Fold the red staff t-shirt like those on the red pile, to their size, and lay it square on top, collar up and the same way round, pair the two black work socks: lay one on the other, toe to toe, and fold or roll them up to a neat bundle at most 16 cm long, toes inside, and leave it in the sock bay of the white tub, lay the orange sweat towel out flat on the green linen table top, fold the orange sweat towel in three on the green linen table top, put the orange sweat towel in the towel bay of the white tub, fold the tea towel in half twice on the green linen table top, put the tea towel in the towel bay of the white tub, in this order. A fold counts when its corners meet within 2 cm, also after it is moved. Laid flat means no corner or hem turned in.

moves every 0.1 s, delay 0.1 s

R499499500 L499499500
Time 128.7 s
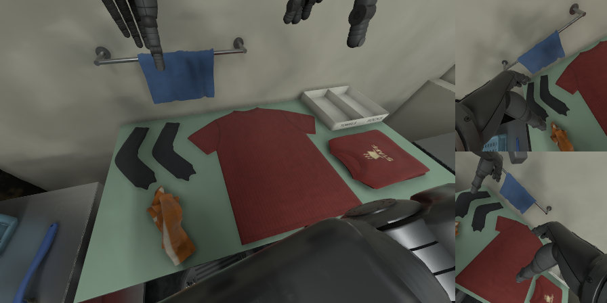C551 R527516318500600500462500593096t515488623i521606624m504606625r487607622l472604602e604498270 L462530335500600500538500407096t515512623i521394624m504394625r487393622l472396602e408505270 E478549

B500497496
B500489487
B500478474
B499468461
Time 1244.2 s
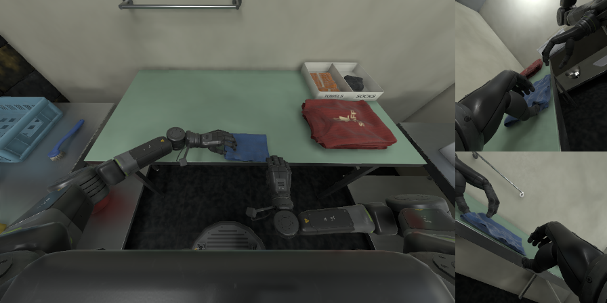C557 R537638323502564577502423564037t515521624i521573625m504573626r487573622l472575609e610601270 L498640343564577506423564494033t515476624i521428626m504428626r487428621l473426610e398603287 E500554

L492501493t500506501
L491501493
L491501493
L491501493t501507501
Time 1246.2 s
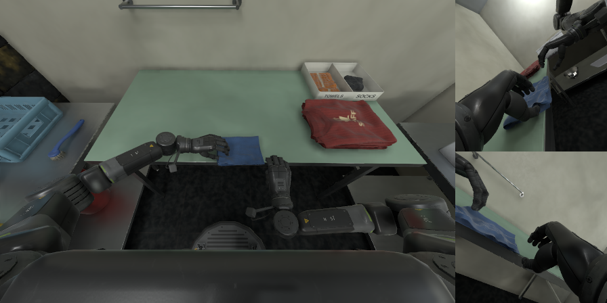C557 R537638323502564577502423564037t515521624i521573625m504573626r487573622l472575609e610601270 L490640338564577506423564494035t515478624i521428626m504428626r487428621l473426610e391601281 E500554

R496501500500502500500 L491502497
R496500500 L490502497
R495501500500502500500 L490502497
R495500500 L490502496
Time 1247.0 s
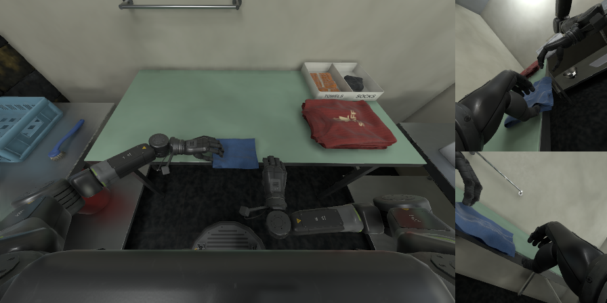C557 R534639323505564577505423564038t515520624i521573625m504573626r487574622l472576609e606605271 L484640335564577506423564494035t515478624i521428626m504428626r487428621l473426610e387600278 E500554

R495501499500502500500 L495502498
R495501499 L496502499
R495501500500502500500 L498500499
R496500501i500501500 L498499500t500510500
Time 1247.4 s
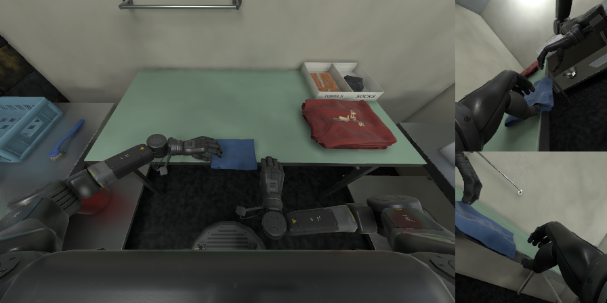C556 R532640323507564577506423563038t515520624i521573625m504574626r487574622l472576609e604607271 L483640335564577506423564494034t515477625i521428626m504428626r487428621l473426610e386600277 E500554

R496500500500502500500 L497497500t500510500
R495500500 L497497500
R495501500500502500500 L496497500
R496501500 L495497500t500504500
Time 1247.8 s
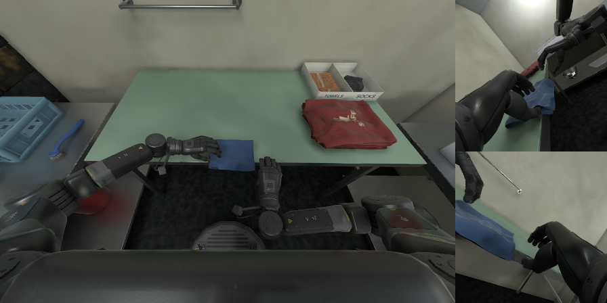C557 R530640323508564577508423563039t515520624i521574625m504574626r487574622l472576609e601609272 L482639335564577506423564494040t515483625i521428626m504428626r487428621l473426610e385599276 E500554

R496501499500502500500e494507496 L492496500t500502500
R496500499e494509493 L490496499500499499500t500500499r500499500
R495500499500502500500e494509492 L488497498500497499500t500496500
R496500500e494509493 L488498496500495498500t500495500i500499500m500499500l500499500
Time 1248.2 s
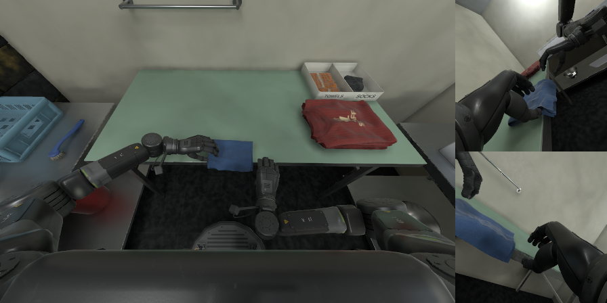C557 R529641323510564576509423563039t515520624i521574625m504574626r487574622l472576609e599612271 L479638335564577506424564494042t515485625i521428626m504428626r487428621l473426610e384598275 E500554

R496500500500502500500e494507495 L489499494501492497500t500495500
R497501500 L490501492501491496500
R497500500 L492501492500492497500
Re497504495 L495501494500495498500
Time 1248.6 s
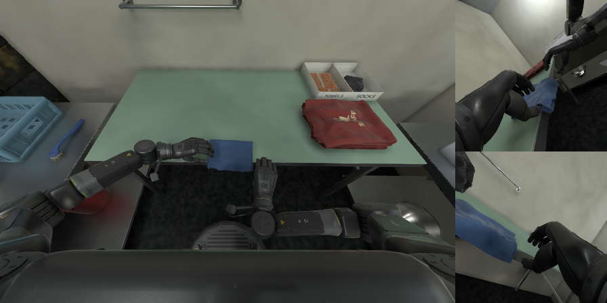C557 R527641323512564576510423563039t515520624i521574625m504574626r487574622l472576609e597615269 L475637333566574513427567487038t515480625i521427626m504427626r487427621l473425610e380598268 E500554

hold
hold
R500500500500500500500
hold
hold
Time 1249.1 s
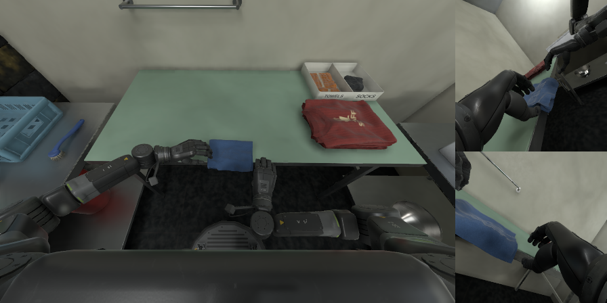C557 R527641323512564576510423563039t515520624i521574625m504574626r487574622l472576609e596616268 L474638332566573516429568484037t515479625i521427626m504427626r487427621l473425610e378599265 E500554

R501499500 L500500500
Lt500501500i500499500r500499500l500499500
L500500499500499499500
L500500499t500502500i500498500m500498500r500498500l500498500
L499502497501498497500t500502500i500498500m500497500r500497500l499497500
L498503497501496496500m500498500r500498500l499498500
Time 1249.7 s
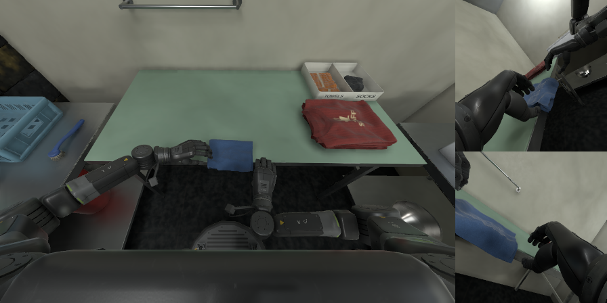C557 R527641323512564576510423563039t515520624i521574625m504574626r487574622l472576609e596616267 L473638331567573516429569483039t515480625i521426626m504426626r487426622l473424610e378599264 E500554

L498506496501495495500t500504500i500496500m500497500r500496500l500496500
L499506498502495494500t500502500i500498500m500499500r500499500l500499500
L500509499502496495500t500505500i500495500m500495500r500495500l500496500
L500511500502496496500t500501500i500499500m500498500r500499500l500499500
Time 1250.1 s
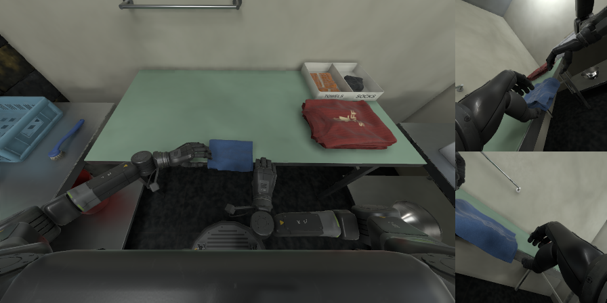C556 R527641323512564576510423563039t515520624i521574625m504574626r487574622l472576609e596616268 L473640331570568521435573481046t515484625i521423626m504423626r487422621l473420610e379603260 E500554

L501512501501496496500t500505500i500495500m500494500r500495500l500495500
L502513501501496496500t500502500i500499500m500499500r500499500l500498500
L504513501501496497500t500506500i500495500m500495500r500494500l500495500
L506513501501497498500t500502500i500498500m500499500r500498500l500499500
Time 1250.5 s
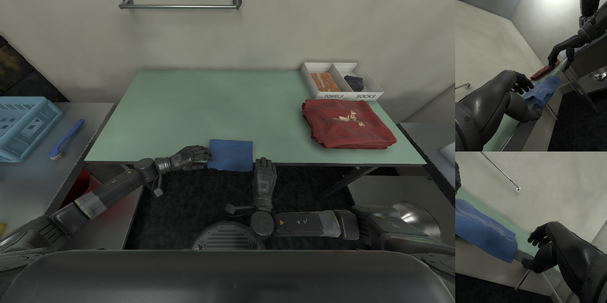C556 R527641323512564576510423563039t515520624i521574625m504574626r487574622l472576609e596616268 L473644331573564526440577479053t515487625i521419626m504418626r487419622l472416610e383608256 E500554

L510509502t500505500i500495500m500496500r500495500l500496499
L513506503
L515502503
L515501502
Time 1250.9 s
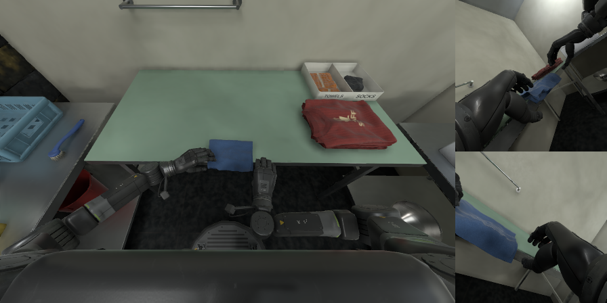C556 R527641323512564576510423563039t515520624i521574625m504574626r487574622l472576609e596616268 L476648332574561529443579478063t515492625i521414626m504415626r487413622l472412609e387612255 E500554

L515500501
L514500501
L511499501
L508499501r500501500l500501500
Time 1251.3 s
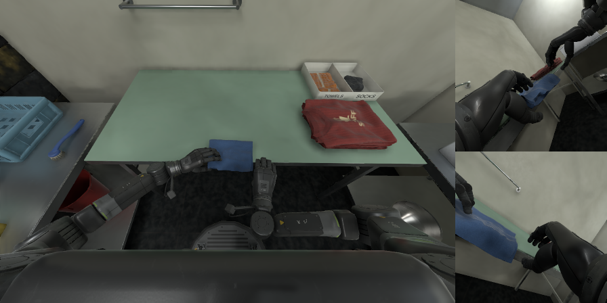C556 R527641323512564576510423563039t515520624i521574625m504574626r487574622l472576609e596616268 L482649332573562529442579478064t515493625i521413626m504414626r487413622l472411609e389614257 E500554

Lt500496500i500502500m500501500
L502498500t500499500i500501500r500502500l500502500
L501496499t500497500i500502500m500502500
L500495499t500490499i500505500m500504499r500506500l500506500
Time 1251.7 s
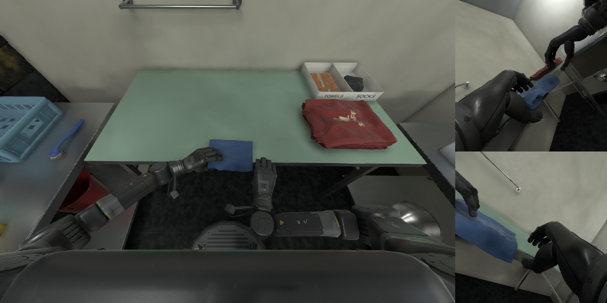C557 R527641323512564576510423563039t515520624i521574625m504574626r487574622l472576609e596616268 L484648332573562529442579478062t515491625i521414626m504415626r487414622l473412609e390615258 E500554

L499494499t500501500i500499500m500501500r500503500l500502500
L499494499t500493499i500505499m500504499r500507500l500506500
L499493499t500501500i500502500m500502500r500501500l500500501
L499493499t500495500m500501500r500503500l500503500
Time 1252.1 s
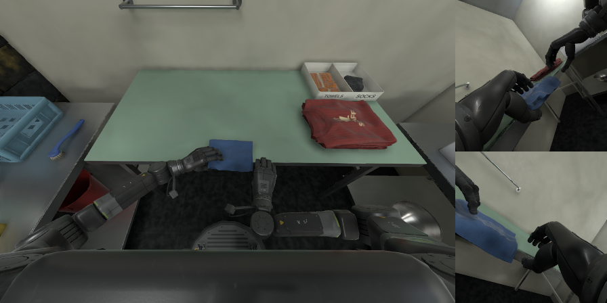C556 R527641323512564576510423563039t515520624i521574625m504574626r487574622l472576609e596616268 L484647332573562529442579478056t515488625i521416626m504417625r487418622l473416609e389614258 E500554

L498492499t499500500i500502500m500502500r501500500l500501500
L498493499t500495500i500503500r500504500l500505500
L499493499t501486498i500508499m500504499r500504500
L499493499t500498500i500504500m500504500r500503500l500502500
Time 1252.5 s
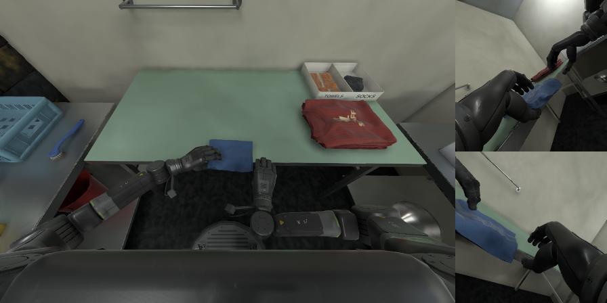C556 R527641323512564576510423563039t515520624i521574625m504574626r487574622l472576609e596616268 L483644331573562529442579478048t515484624i521421625m504420625r488421622l473420609e387612257 E500554

L499495500t500497500i500503500m500502500r500505500l500504500
L499496500t499506501i500500501m500502501r500501500l500500499
Lr500499500l500499500
Lt500503500
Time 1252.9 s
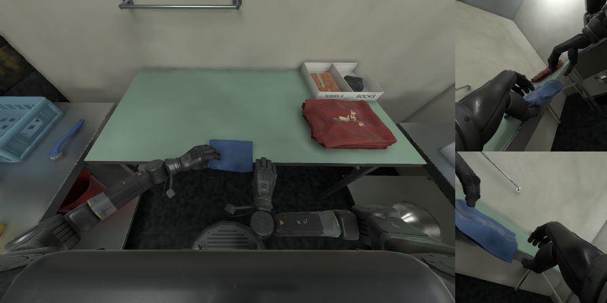C556 R527641323512564576510423563039t515520624i521574625m504574626r487574622l472576609e596616268 L482642331573562529442579478039t515478624i521425625m504424625r487427622l473424609e386611257 E500554

hold
L500500500
hold
Li500500499
hold
L500499500500501500500t500498500i500502500m500503500r500503500l500502500
L499499499500504499500t500495500i500504500m500502500r500507500l500507500
L498499499501507498500t500498500i500501500m500502500r500502500l500501500
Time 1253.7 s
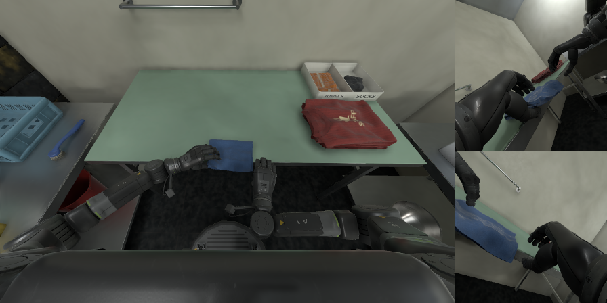C556 R527641323512564576510423563039t515520624i521574625m504574626r487574622l472576609e596616268 L482642331573562529442579478041t515481624i521426625m504425626r487424622l473422609e386611257 E500554

L498498500501510498500t500499500i500501500m500501500r500504500l500504500
L498498500501511498500t500492498i500505499m500504499r500504500l500505500
L498498501500511498500t500499500i500502500m500503500r500502500l500501500
L498500500500510497500t500497500i500504500m500505500r500504500l500504500
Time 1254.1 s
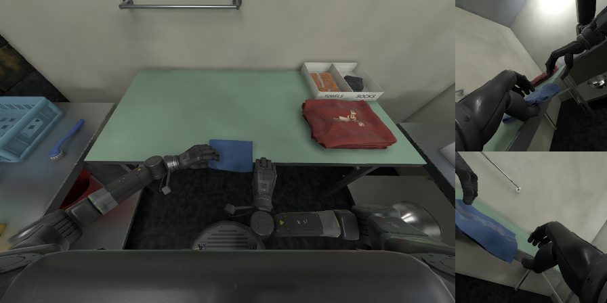C556 R527641323512564576510423563039t515520624i521574625m504574626r487574622l472576609e596616268 L482641330578559521442580486033t515477624i521429625m504428625r487431622l473429609e387610261 E500554

L498499500500509498500t500499501i500503500m500505500
L498500500500508499500t500497500i500504500m500505500r500505500l500505500
L498500500500506500500t500497500i500504500m500505500l500504500
L498501500500504500500t500496500i500504500m500505500r500505500l500505500
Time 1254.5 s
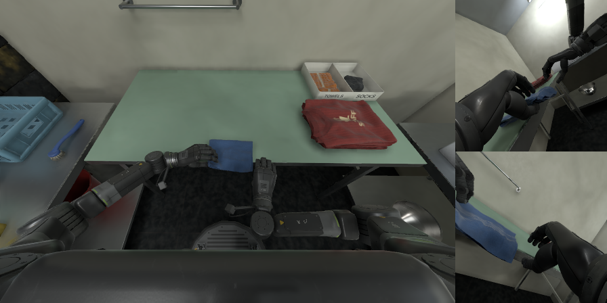C557 R527641323512564576510423563039t515520624i521574625m504574626r487574622l472576609e596616268 L481641330581557512443582493025t515474624i521433625m504434625r487435622l473432610e389610266 E500554

L498501500i500504500m500505500
L499501500t500496500i500504500m500505500r500505500l500505500
L499502500t500496500i500504500m500504500
L499502500t500496500i500504500
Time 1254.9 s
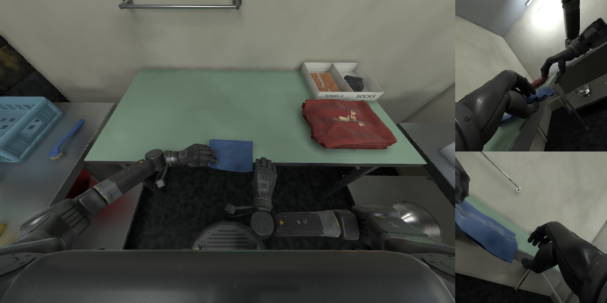C557 R527641323512564576510423563039t515520624i521574625m504574626r487574622l472576609e596616267 L480642330582557508443582495016t515470624i521438625m504440625r487440622l473437610e389610267 E500554

L499501500t500496500
Lt500498500i500501500m500501500r500502500l500502500
Lt501488496i499506498m500505498r500506500l500506500
Lt502478491i499511496m500508497
